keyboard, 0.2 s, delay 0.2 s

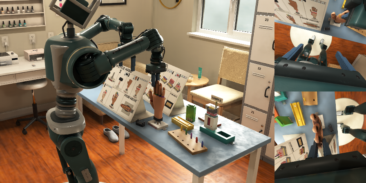R 107 559 1642, -1 100 -1, -81 -2 -58, 16. L -55 450 1621, 0 100 0, 59 0 -81, 110. Base. Camera 806, 0 35 94, 100 -1 0

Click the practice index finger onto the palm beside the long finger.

R> f2 x16
